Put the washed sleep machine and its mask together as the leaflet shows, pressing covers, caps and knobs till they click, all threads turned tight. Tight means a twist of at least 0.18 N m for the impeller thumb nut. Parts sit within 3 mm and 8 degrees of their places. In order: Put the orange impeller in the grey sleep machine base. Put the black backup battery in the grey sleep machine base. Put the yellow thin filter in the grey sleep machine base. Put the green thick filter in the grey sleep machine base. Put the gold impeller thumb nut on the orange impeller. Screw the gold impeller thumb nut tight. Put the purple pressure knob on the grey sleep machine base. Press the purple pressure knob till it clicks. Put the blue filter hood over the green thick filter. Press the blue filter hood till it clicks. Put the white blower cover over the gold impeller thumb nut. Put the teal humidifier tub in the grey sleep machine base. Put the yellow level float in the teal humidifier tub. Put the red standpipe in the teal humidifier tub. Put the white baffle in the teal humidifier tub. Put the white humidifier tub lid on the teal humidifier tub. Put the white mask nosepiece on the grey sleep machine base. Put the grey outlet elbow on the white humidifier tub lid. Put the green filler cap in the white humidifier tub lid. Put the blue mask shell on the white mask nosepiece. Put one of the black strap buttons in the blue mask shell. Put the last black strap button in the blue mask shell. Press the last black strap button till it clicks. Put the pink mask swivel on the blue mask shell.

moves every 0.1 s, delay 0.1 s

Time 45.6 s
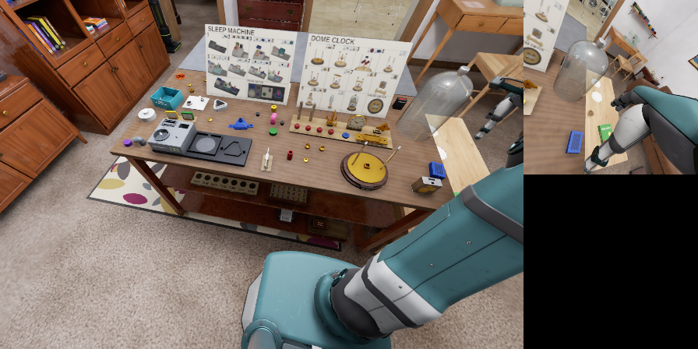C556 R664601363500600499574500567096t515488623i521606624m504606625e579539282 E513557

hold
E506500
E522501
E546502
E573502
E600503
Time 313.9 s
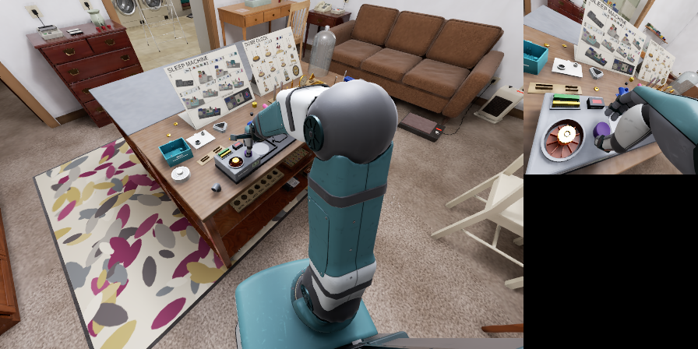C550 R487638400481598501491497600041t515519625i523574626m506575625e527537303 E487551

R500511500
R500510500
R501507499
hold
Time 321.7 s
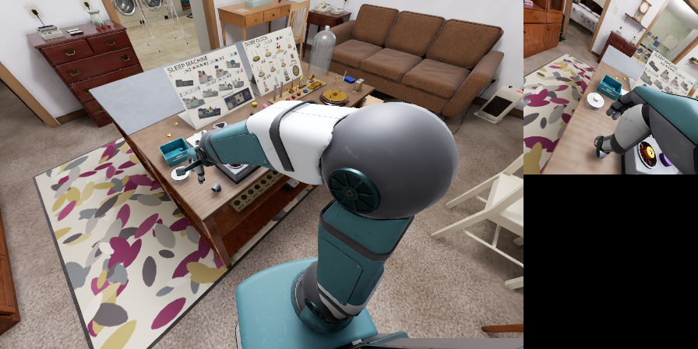C550 R447627357482598494448496585045t516518624i521577625m504579625e527532283 E487551

R477497447499487501500
R479498446499488501500
R482497446499487500500
R485498447499487500500
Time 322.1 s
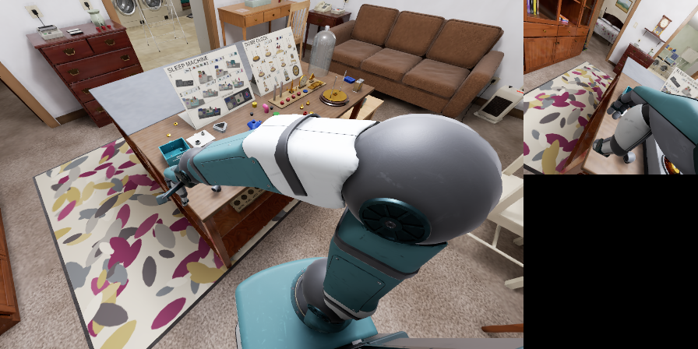C550 R437626335484598490433496574053t515513624i521581625m504581625e530532278 E487551

R489497450499488500500
R492498455499490500500
R494498466499492501500
R496499477499495500500
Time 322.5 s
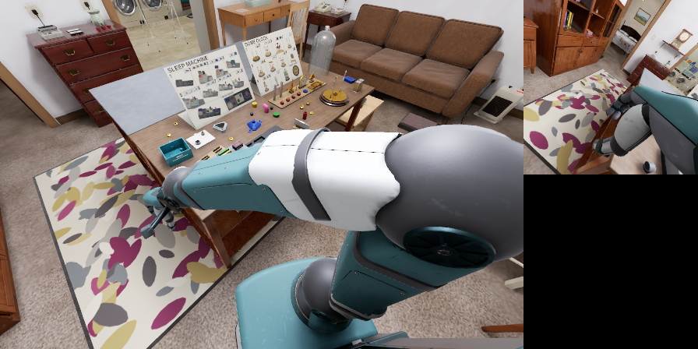C550 R433625315486598488421497562053t515513624i521581625m504581625e535531275 E487551

R498499487
hold
R499500498
hold
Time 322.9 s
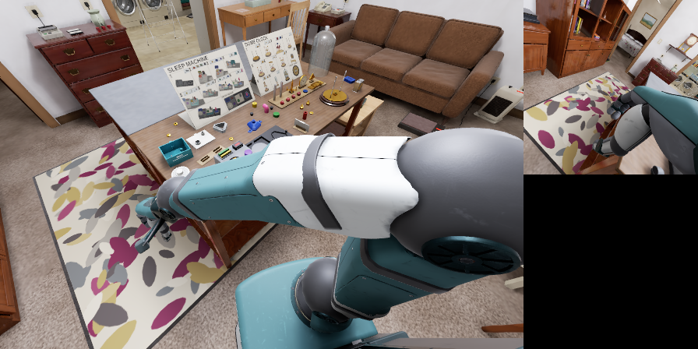C550 R432625309487598486419497558053t515513624i521581625m504581625e536531274 E487551

hold
hold
R500500499 B500500497
B501500490
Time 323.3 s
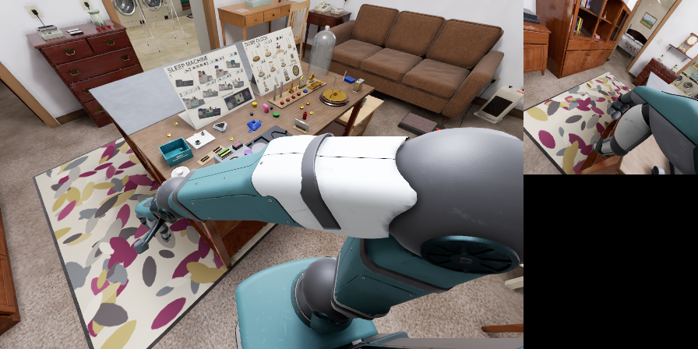C550 R432625309487598486419497558053t515513624i521581625m504581625e536531274 E487551

B503500481
B504500471
R500500501 B505500461
B507500452
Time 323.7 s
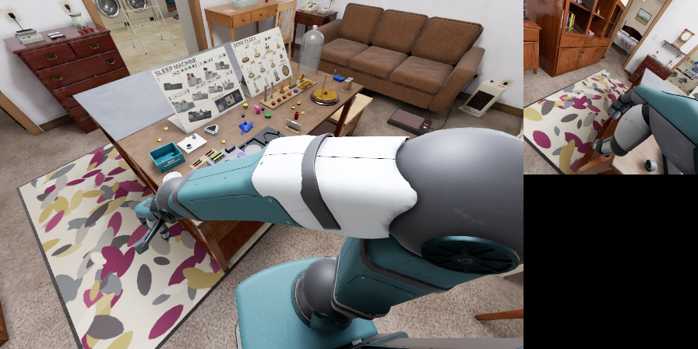C550 R432625309487598486419497558053t515513624i521581625m504581625e536531274 E487551

R501500501 B508500444
B509500437
B510499431
R500500501 B511499426
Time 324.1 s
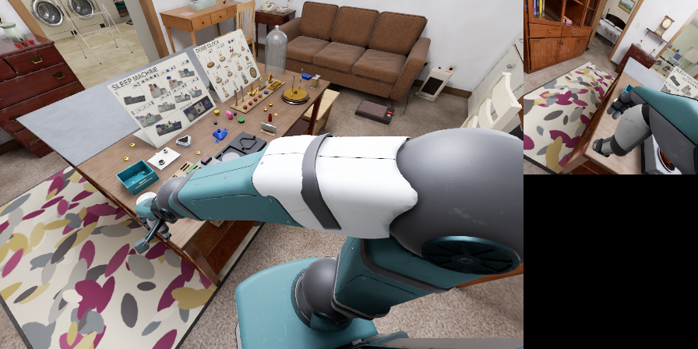C550 R432625309487598486419497558053t515513624i521581625m504581625e536531274 E487551

B511499423
B511499420
B511499419
B511499419
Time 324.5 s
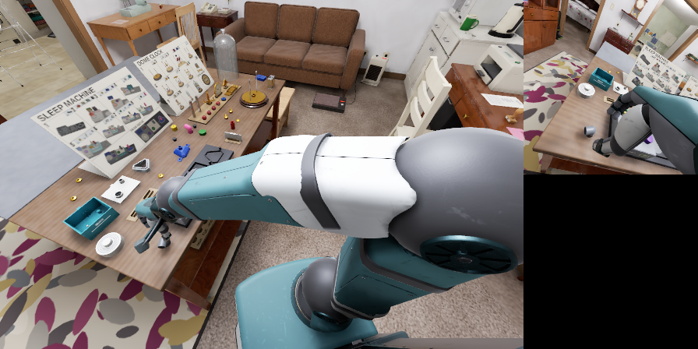C550 R432625309487598486419497558053t515513624i521581625m504581625e536531274 E487551

B511499420
B511499423
B511499427
B510499432
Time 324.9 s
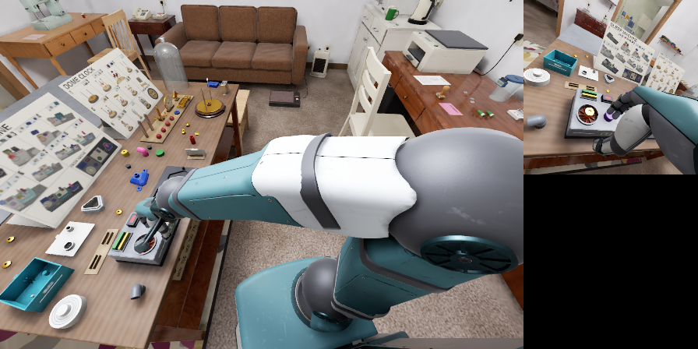C550 R432625309487598486419497558053t515513624i521581625m504581625e536531274 E487551

B509499438
B508499445
B506499454
R500500500 B505500463
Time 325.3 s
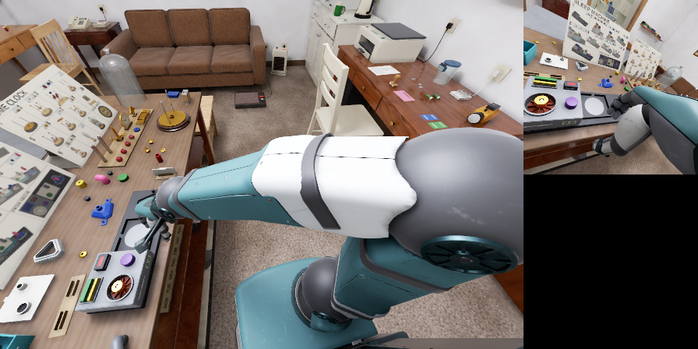C550 R432625309487598486419497558053t515513624i521581625m504581625e536531274 E487551

R500500499 B504500472
B503500481
B501500491
R500499499 B502500498
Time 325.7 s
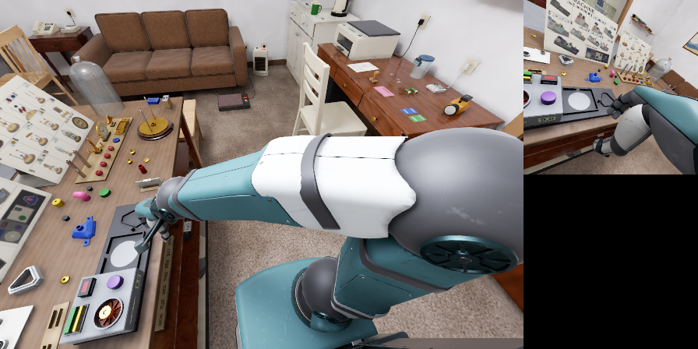C550 R432625309487598486419497558053t515513624i521581625m504581625e536531274 E487551

B507500500
B513500500
B518500501
B524500501
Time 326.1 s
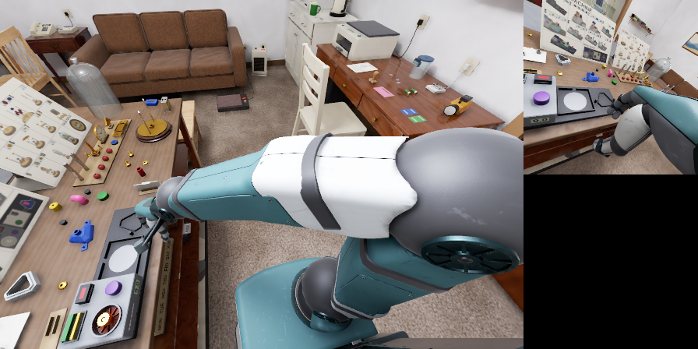C550 R432625309487598486419497558053t515513624i521581625m504581625e536531273 E487551

B530500501
B535500501
B540500500
B545500500
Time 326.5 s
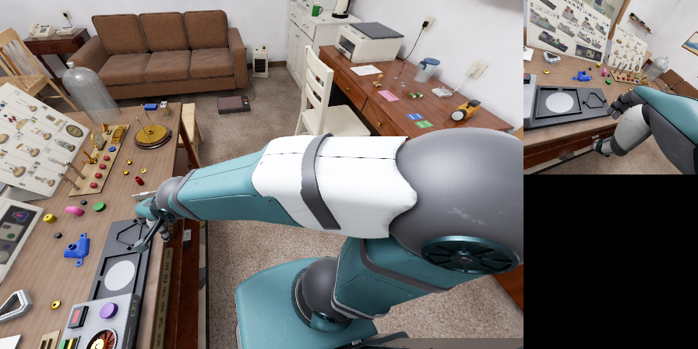C550 R432625309487598486419497558053t515513624i521581625m504581625e536531272 E487551

B550500500
B554500500
B557500500
B561500500
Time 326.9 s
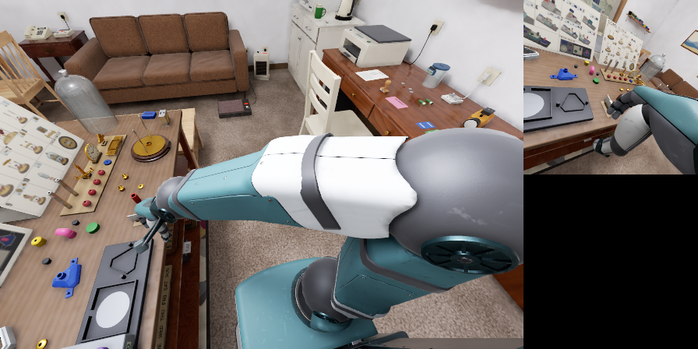C550 R432625309487598486419497558053t515513624i521581625m504581625e537531271 E487551

B565500500
B568500499
B569500499
B571500499
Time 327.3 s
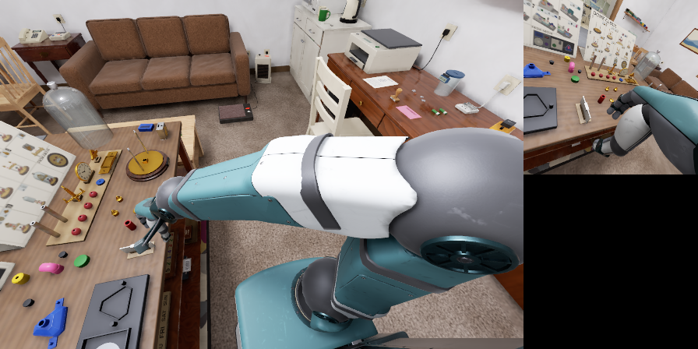C550 R432625309487598486419497558053t515513624i521581625m504581625e537531271 E487551

B573500500
B574500500
B574500500
B574500499
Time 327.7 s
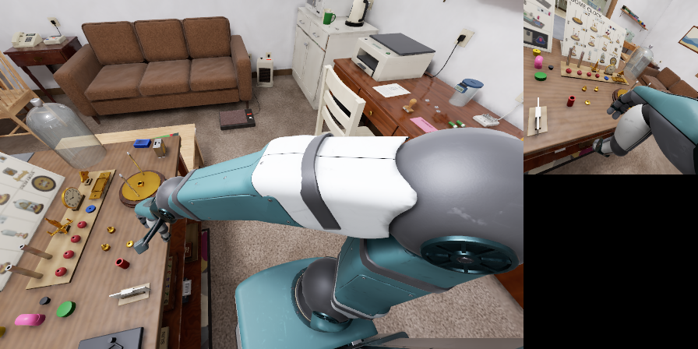C550 R432625309487598486419497558053t515513624i521581625m504581625e537531270 E487551

B574500499
B574500500
B573500500
B570500500
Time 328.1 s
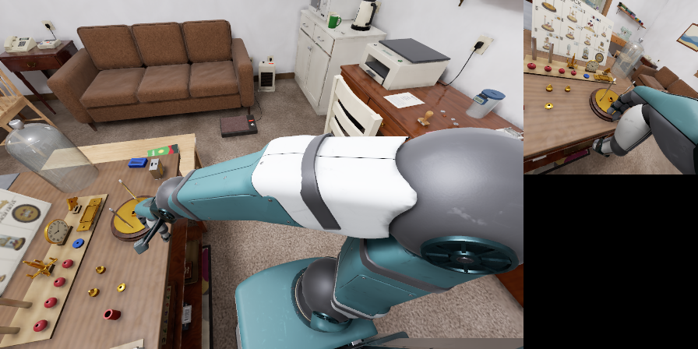C550 R432625309487598486419497558053t515513624i521581625m504581625e537531270 E487551

B568500499
B566500499
B563500500
B559500500
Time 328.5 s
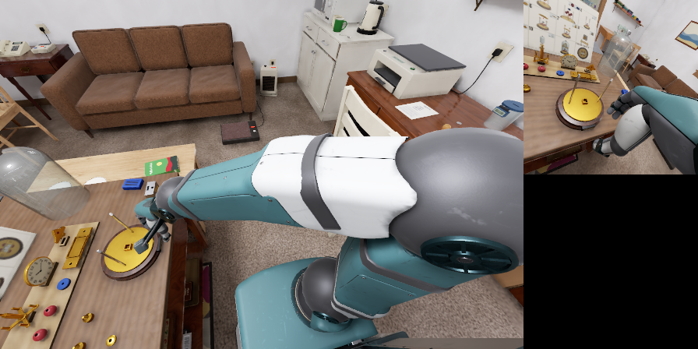C550 R432625309487598486419497558053t515513624i521581625m504581625e537531271 E487551

B555500500
B551500500
B547500500
B542500499
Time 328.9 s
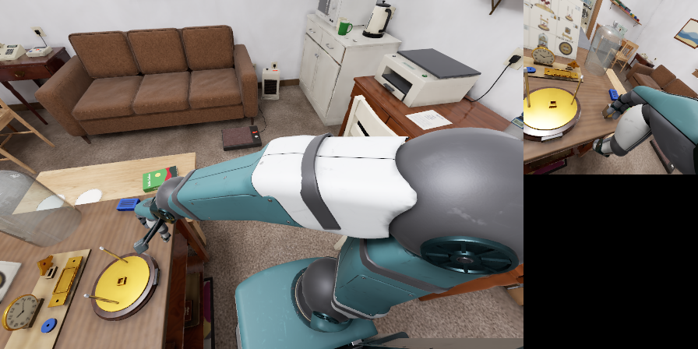C550 R432625309487598486419497558053t515513624i521581625m504581625e537531272 E487551

B537500499
B532500500
B527500500
B521500500
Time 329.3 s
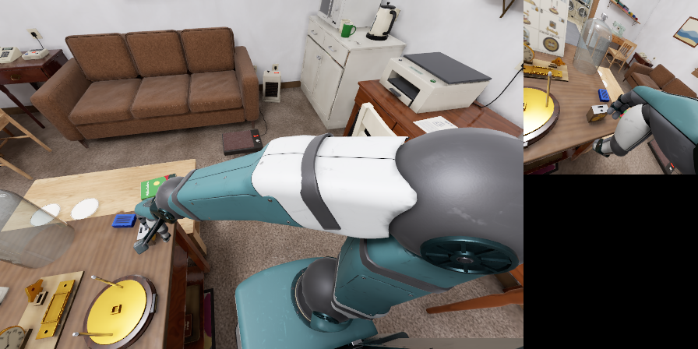C550 R432625309487598486419497558053t515513624i521581625m504581625e536531273 E487551

B515500500
B509500500
B504500500
B504500500
